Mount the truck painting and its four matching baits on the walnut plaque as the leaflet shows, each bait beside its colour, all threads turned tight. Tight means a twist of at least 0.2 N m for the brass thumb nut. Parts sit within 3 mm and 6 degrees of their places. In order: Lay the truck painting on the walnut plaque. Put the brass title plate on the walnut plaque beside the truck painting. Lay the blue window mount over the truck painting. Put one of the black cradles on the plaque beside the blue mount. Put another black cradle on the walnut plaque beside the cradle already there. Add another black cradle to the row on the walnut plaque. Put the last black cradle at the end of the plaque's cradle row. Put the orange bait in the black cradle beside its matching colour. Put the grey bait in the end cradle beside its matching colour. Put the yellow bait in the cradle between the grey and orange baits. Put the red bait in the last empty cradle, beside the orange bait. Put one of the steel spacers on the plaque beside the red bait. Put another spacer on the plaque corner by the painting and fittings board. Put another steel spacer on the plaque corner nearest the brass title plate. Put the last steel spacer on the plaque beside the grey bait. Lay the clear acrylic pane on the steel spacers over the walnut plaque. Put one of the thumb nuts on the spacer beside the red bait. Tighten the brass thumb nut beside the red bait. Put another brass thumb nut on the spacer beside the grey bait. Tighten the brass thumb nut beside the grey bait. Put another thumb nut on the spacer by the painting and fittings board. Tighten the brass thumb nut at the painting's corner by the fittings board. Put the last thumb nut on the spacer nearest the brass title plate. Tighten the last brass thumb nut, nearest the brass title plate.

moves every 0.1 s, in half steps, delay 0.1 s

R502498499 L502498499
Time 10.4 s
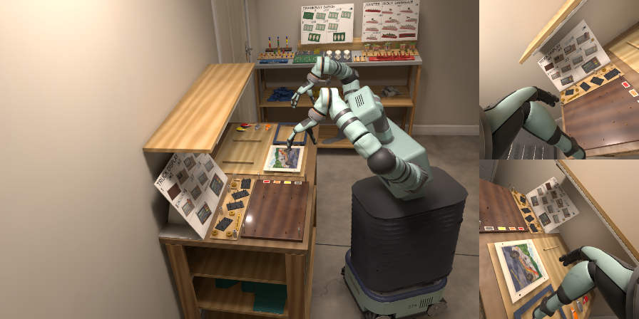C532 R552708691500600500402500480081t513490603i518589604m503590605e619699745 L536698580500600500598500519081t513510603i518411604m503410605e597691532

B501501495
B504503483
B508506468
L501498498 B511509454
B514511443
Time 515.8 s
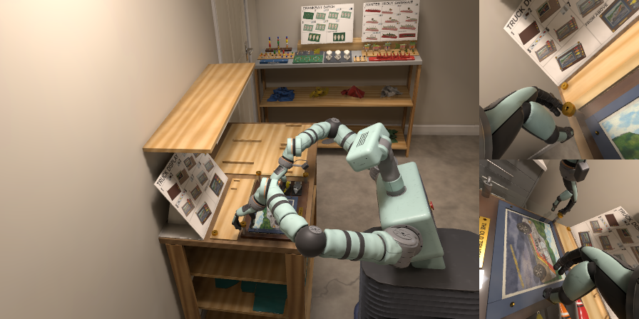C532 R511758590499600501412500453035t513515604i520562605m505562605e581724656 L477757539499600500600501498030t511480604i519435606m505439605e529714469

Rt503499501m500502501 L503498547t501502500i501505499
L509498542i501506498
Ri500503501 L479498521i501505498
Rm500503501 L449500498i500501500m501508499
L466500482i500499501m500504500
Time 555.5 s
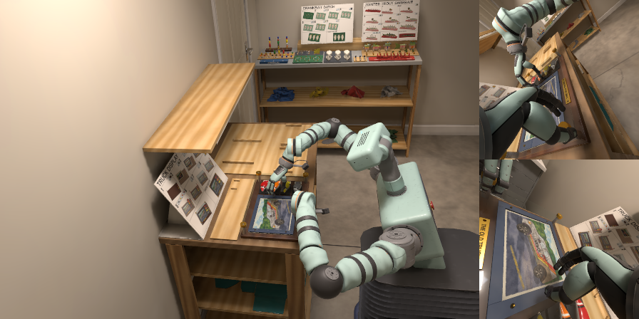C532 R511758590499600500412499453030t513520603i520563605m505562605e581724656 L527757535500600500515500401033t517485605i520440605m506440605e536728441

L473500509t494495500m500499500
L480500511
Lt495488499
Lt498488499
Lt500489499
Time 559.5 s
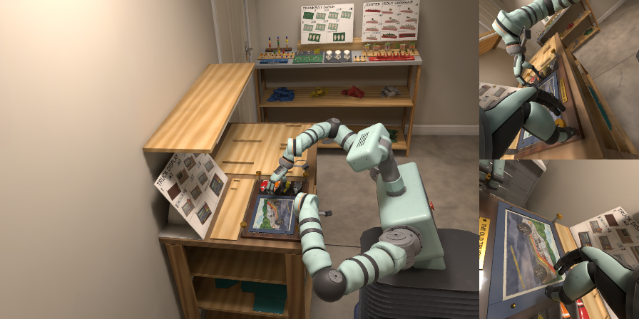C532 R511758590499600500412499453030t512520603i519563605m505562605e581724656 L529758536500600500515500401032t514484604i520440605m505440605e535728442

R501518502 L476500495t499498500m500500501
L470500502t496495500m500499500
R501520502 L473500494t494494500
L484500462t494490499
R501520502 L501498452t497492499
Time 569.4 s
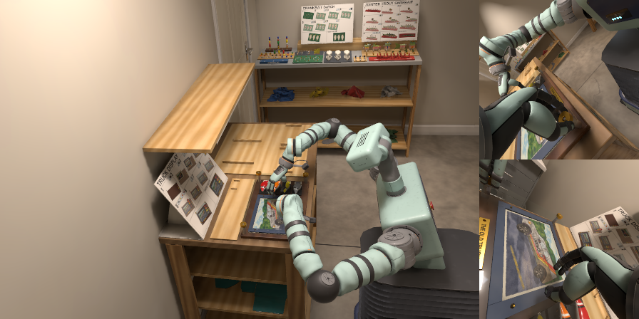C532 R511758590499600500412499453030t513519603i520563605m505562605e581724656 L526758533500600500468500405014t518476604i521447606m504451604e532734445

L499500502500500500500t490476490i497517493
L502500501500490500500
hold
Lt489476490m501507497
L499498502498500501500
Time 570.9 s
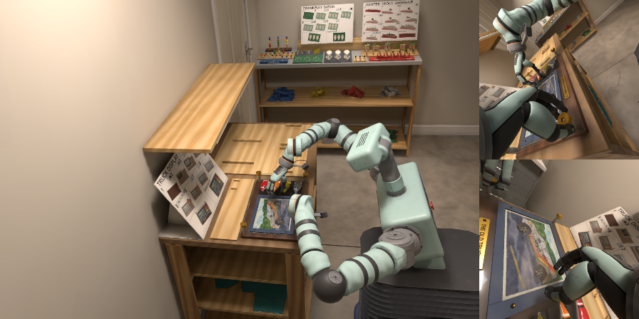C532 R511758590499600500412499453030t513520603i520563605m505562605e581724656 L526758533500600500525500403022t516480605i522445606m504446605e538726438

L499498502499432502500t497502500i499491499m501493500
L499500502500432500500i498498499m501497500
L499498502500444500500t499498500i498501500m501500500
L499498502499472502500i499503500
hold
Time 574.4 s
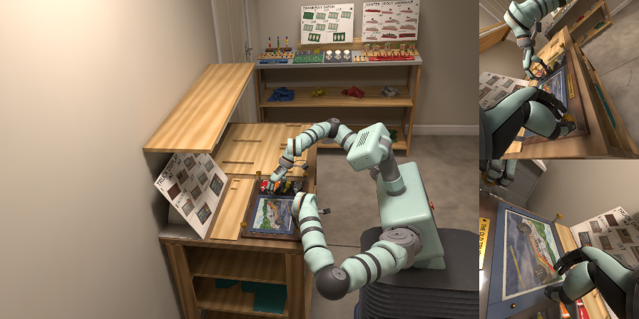C532 R511758590499600500412499453030t513519603i520563605m505562605e581724656 L526754532500600501526501403019t519477605i521444605m504446605e539724438

L499480502t497508500i500493500m500492500
Lt496506500m501493500
Lt496504500
Lt497502500
R503514503 L500496500t498501500
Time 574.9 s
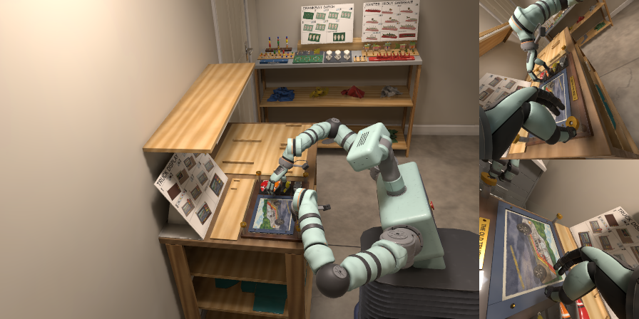C532 R511758590499600500412499453030t513519603i520563605m505562605e581724656 L526752533500600501526501403035t515484605i521437605m505437605e539723438

R506500508 L498482493500498500500t498500500
R512482518 L495468480500496500500
R526464539 L490462456500490500500
R542452556t500498501 L485462429498486499500
R551454569 L479470411498484499500
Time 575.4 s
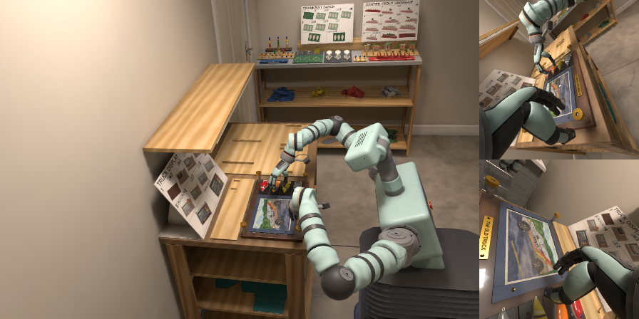C532 R516752598500600500412500453034t512517604i520563605m505563605e589721660 L523744523501600501533500405035t513484605i521437605m505437605e546720431

R555460578501500498500 L474478401500482500500
R555464584 L471484398500480500500
R555466584 L469484398498480499500
R556466582 L470484400498480499500
R552468579 L473484403498482499500
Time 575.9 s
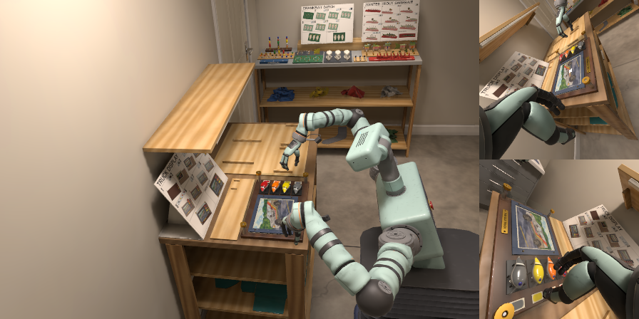C532 R531742620500600500412500453035t512515605i520563605m505563605e613719667 L515739495500600502549501413035t513484605i521437605m505437605e566719417

R547472569 L477488412498484499500
R541478561 L479492426498486499500
R535486553 L483498437498488501500
R529492544 L486502448498490501500
R521500529501500498500 L491508464498492499500
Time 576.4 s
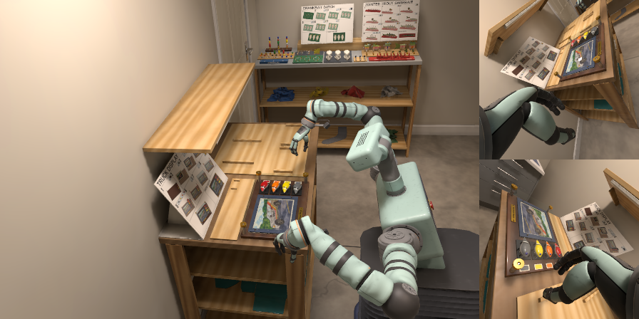C532 R542737637500600500412500453035t512515605i520563605m505563605e628718667 L510738476500600501560501420035t513484605i521437605m505437605e577717413

R514506516 L495510480
R507506510 L498508491498498499500
L501502496
hold
hold
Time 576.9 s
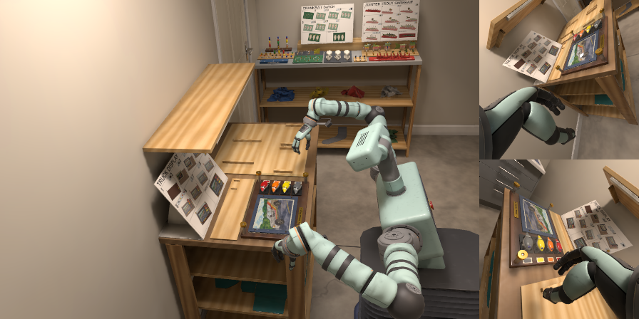C532 R544739639501600500412501453035t512515605i520563605m505563605e631718667 L509740473501600500561500421035t513484605i521437605m505437605e578717413

hold
hold
hold
L502498499
hold
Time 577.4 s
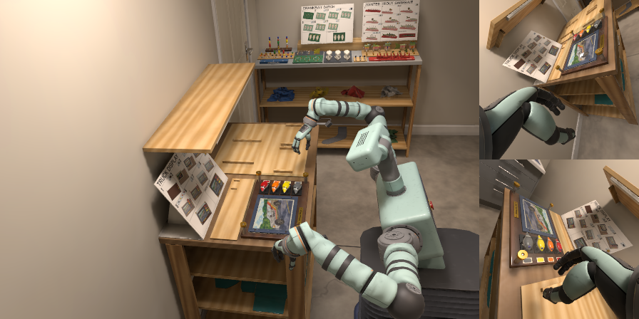C532 R544739639501600500412501453035t512515605i520563605m505563605e631718667 L509740473501600500561500421035t513484605i521437605m505437605e578717413

hold
hold
hold
hold
hold
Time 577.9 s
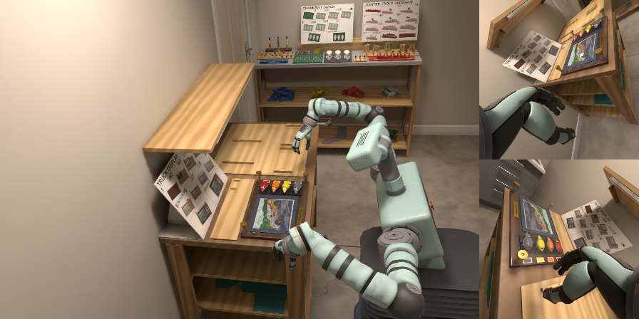C532 R544739639501600500412501453035t512515605i520563605m505563605e631718667 L509740473501600500561500421035t513484605i521437605m505437605e579717413

done
